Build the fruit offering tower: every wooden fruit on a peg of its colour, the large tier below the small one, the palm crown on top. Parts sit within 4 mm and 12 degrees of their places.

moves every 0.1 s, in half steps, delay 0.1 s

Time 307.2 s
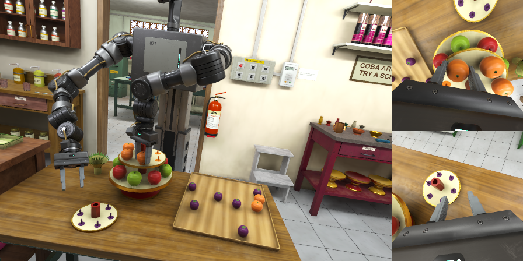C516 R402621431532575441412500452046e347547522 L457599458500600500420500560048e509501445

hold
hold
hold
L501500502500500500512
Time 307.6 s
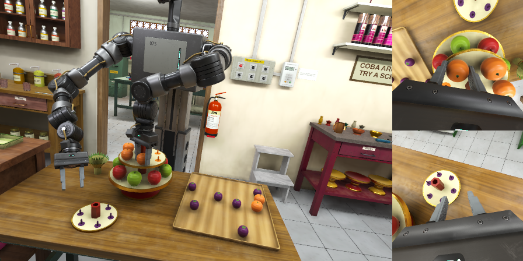C516 R402621431532574441412500452046e347547522 L457600458500600500420500560048e509502445

hold
L500500500
hold
L500496500
L500474500
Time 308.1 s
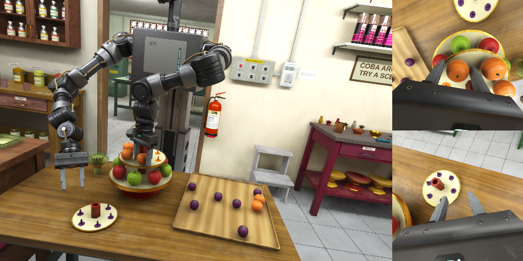C516 R402621431532574441412500452046e347547522 L457600458500600500420500560060e509502445

L504448499
L524428501
L551428502500498500500
L587454500500496500500
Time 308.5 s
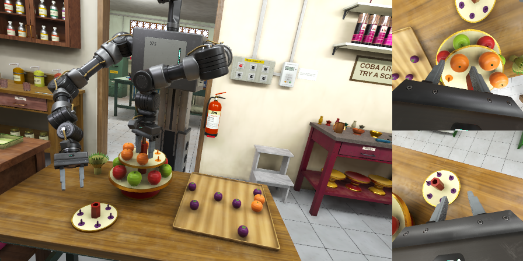C516 R402621431532574441412500452046e347547522 L460590458500600500420500560060e511496444

L611486498500494500500
L624512498500494500500e619500499
L625522500502492499500e620506506
L623528501502492499500e622514515
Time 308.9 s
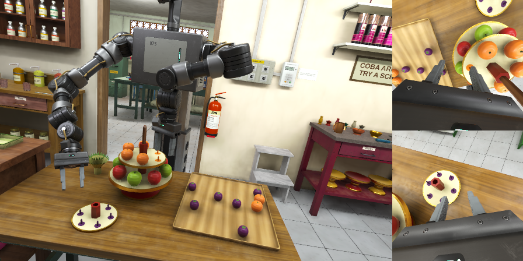C516 R402620431532574441412500452046e347547522 L481587458500600499417500556060e530492443

L621530501500492500500e620518525
L622532499500492500500
L622534499500492500500
L622536499500492500500
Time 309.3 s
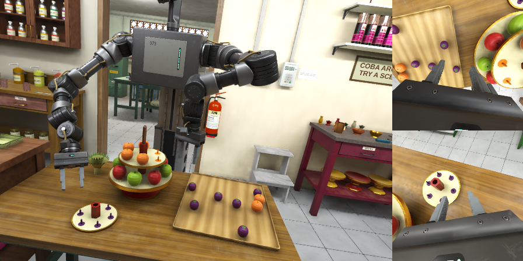C516 R402620431532574441412500452046e347547522 L504593457500600500414500552060e554495447

L619536499500492500500
L618538500500492500500
L618538500500492500500e601506567
L618540500500492500500e592502569
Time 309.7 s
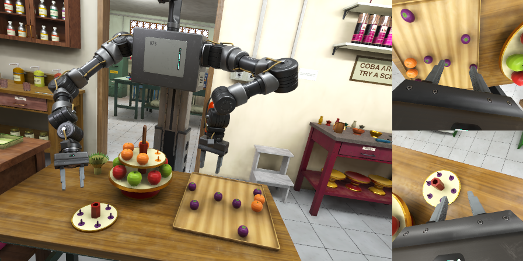C516 R402621431532575441412500452046e347547522 L528601457500600500412500547060e577499458

L617538499500492500500
L619542499499492498500
L615544500499492498500
L615548500500492500500
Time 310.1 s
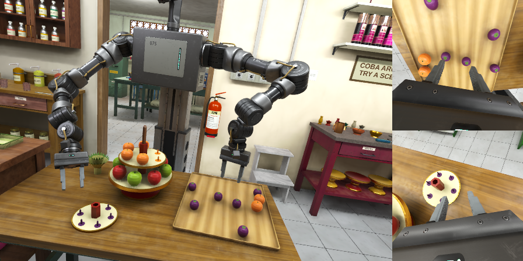C516 R402620431532574441412500452046e347547522 L551609457500600500409500542060e594499472

L612550500500494500500
L609556500500494500500
L598562499499494498500
L574562498
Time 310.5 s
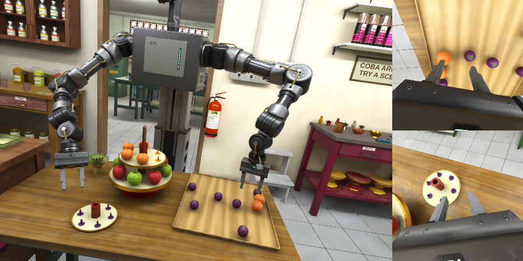C516 R402620431532574441412500452046e347547522 L573619457500600501408500538060e602501482

L548558499
L521536500
L508516501
hold
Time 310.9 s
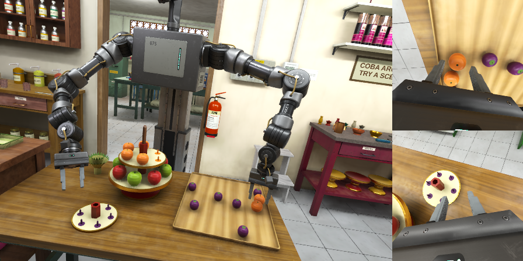C516 R402621431532575441412500452046e347547522 L582629457500600500407500537060e602506483

hold
L498498501
L500512500
L502534499
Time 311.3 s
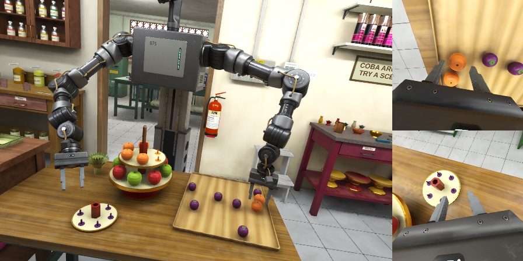C516 R402620431532574441412500452046e347547522 L582629457500600500407500537060e602506483

L500552500
L502554499500498500500
L500540500
L500520500
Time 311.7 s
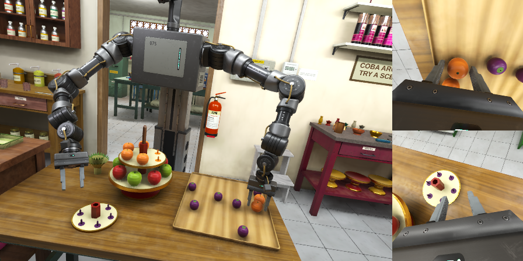C516 R402621431532575441412500452046e347547522 L582638457500600500407500536060e598512481

hold
hold
hold
L500500500500500500460
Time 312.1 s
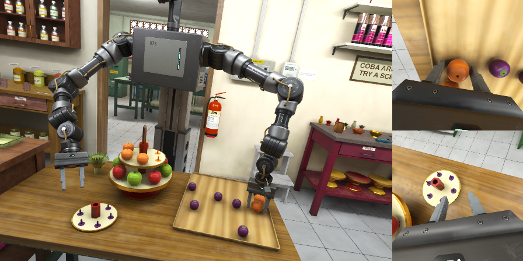C516 R402620431532574441412500452046e347547522 L582640457500600500407500536060e597514480

L500500500500500500460
L500500500500500500460
L500500500500500500490
L498496501500500500490
L498476501500500500490
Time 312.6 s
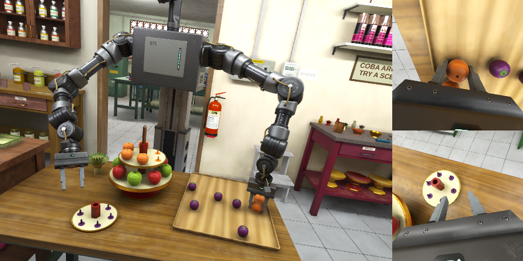C516 R402621431532575441412500452046e347547522 L582640457500600500407500536046e597514480

L491452502
L470432507
L440426516
L417428523
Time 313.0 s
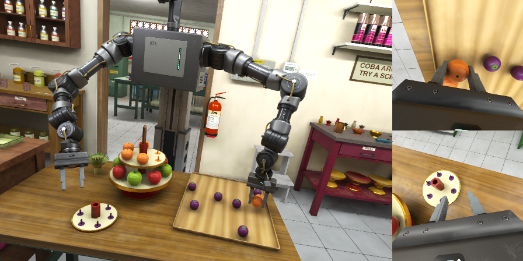C516 R402621431532575441412500452046e347547522 L580632458500600500407500536046e600509482

L407434526
L400442527
L397446527
L397450529e466496456
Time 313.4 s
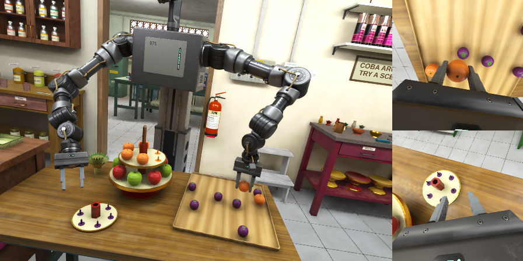C516 R402621431532574441412500452046e347547522 L562619462500600499407501536046e601504481

L395452528e454498445
L395454531e442500437
L394454529e429504431
L394456529e414504426
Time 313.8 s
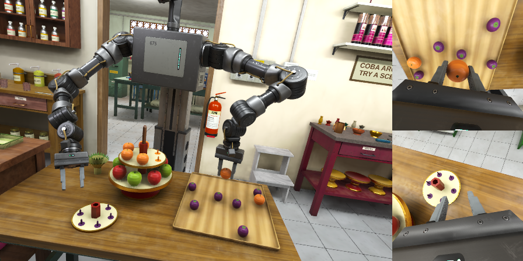C516 R402621431532574441412500452046e347547522 L542609468500600500407500536046e592504471

L393456528e398500422
L392458530e385498422
L394458529e371494428
L392460530e360488432
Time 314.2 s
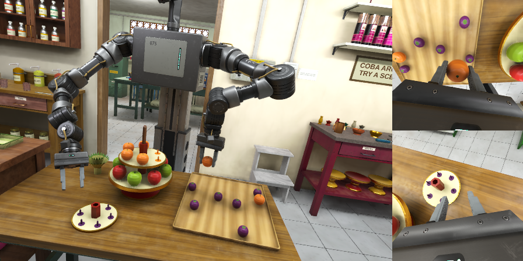C516 R402620431532575441412500452046e347547522 L521600473500600500407500536046e573504457

L391458529500500500500e346468438
L392460530e338456450
L391460532e338456466
L388464531e342462483
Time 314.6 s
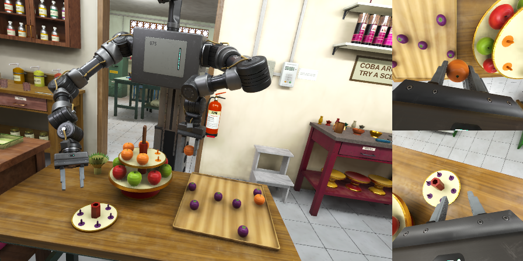C516 R402620431532575441412500452046e347547522 L500592479500600500407500537046e543499445

L389470530e346450497
L391486529e359462506
L403504527e385490516
L427524522e425524516
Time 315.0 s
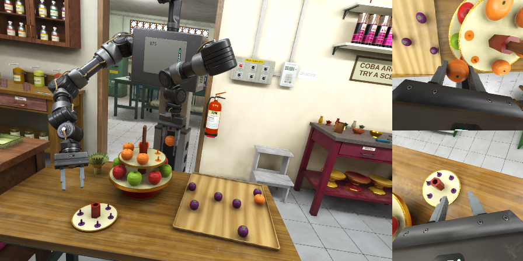C516 R402621431532575441412500452046e347548522 L478587485500600499407501536046e513491444

L456534513e458534512
L483528504e484526506
hold
hold
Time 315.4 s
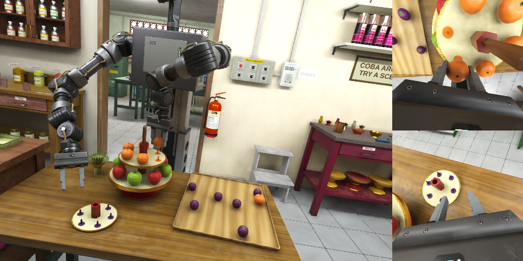C516 R402621431532574441412500452046e347547522 L468592488500600500407501536046e502496446

hold
hold
L500518500
L500534500
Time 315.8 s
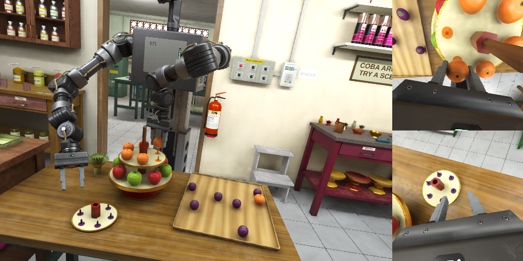C516 R402620431532574441412500452046e347547522 L468592488500600500407500536046e502496446

R500500500 L501542502
L500534500
L500520500
hold
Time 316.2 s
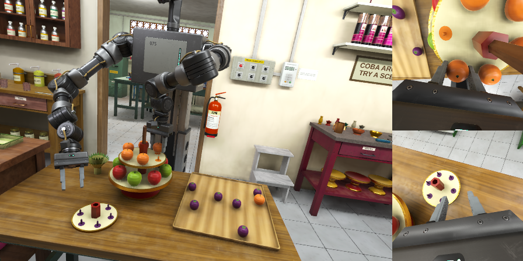C516 R402621431532575441412500452046e347547522 L468599488500600500407500536046e502502447

hold
hold
L500500500500500500513
hold
hold
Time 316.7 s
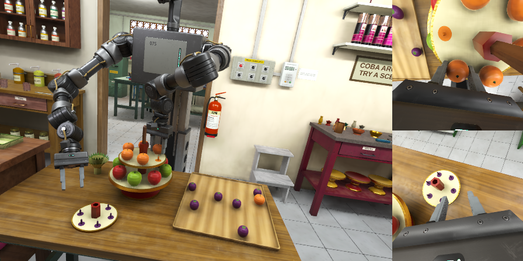C516 R402621431532575441412500452046e347547522 L468600488500600500407500536046e502503447

hold
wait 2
L500486500
L500462500
L513438497
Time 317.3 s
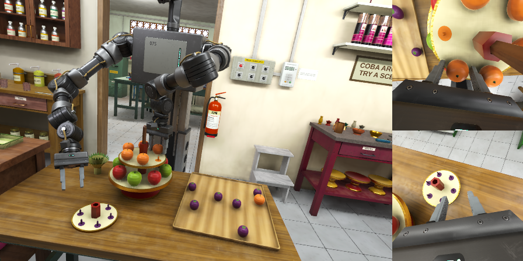C516 R402621431532575441412500452046e347547522 L468599488500600500407500536059e502502447

L532426491500502500500
L564442483500506500500
L593474474500512500500e600472482
L615508469500518500500e629502486
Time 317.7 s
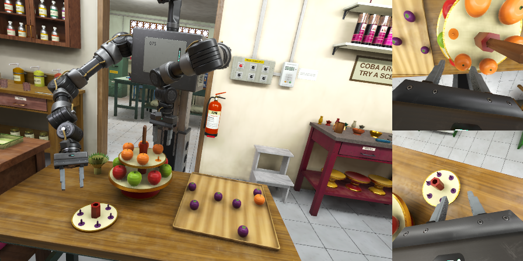C516 R401620431532574441412500452046e347547522 L473587487500600499407500538059e508492445

L618526466500520500500e644518494
L615534472502520499500e652526503
L616534473502520499500e659528521
L614536477500520500500e657526535
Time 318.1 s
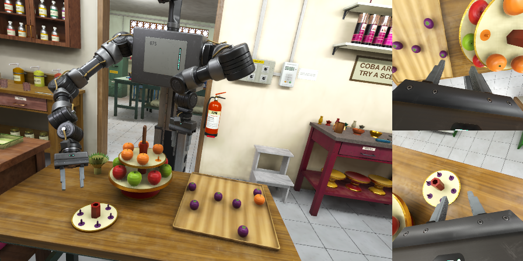C516 R402620431532575441412500452046e347547522 L495590480500600500413500549059e535494443

L617536480500520500500
L616536483500522500500
L616534483500522500500e659528583
L616536486498522501500
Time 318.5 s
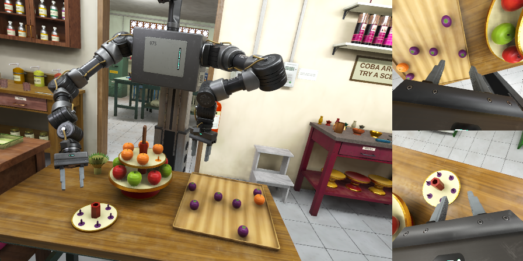C516 R402620431532574441412500452046e347547522 L518597476500600500420500561059e566498452

L619534489497520500500
L616534492499520498500
L616534492500522500500
L614536490500522500500
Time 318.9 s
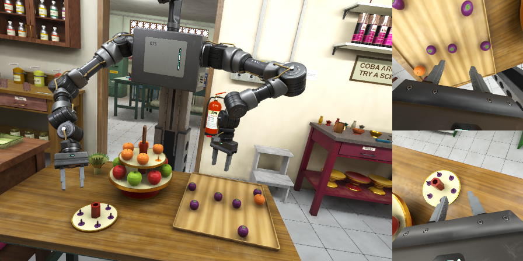C516 R402620431532575441412500452046e347547522 L541604474500600500430500571059e593501471

L617538493500522500500
L615540494500522500500
L614544493498522501500
L609548492498520501500
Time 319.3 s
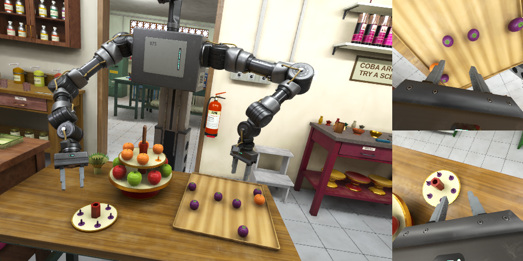C516 R402620431532574441412500452046e347547522 L564612472500600501441499580059e606500488

L604556493499518498500
L586560496499514498500
L560562497
L534548497500504500500
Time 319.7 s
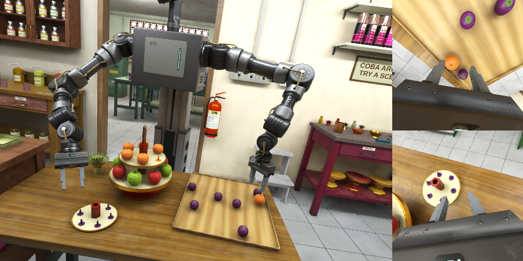C516 R402620431532574441412500452046e347547522 L584623471500600500451500587059e610501494

L513524497
L502506499
hold
hold
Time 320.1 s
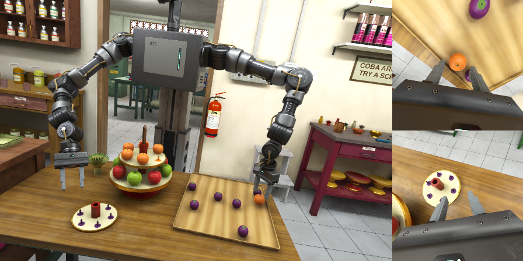C516 R402621431532575441412500452046e347547522 L588629470500600500452500588059e608504492

L500518500
L500538500
L500548500
L500540500
